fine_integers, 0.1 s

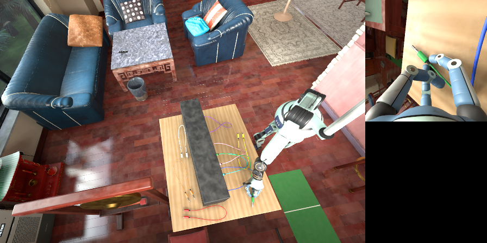R 564 433 19, 29 58 -76, -35 -67 -65, 23, tips 0 28 103, 13 8 147, -14 8 147. Base. Camera 942 456 1254, -6 -51 -86, -96 27 -9
56363,43301,1922,-23729,5725,-2046,2342,0,2791,10282,1347,787,14669,-1359,769,14669,0,0,0

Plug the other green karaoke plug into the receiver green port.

56361,43304,1925,-23728,5728,-2046,839,0,2797,10275,304,164,14319,-316,196,14319,7,0,0
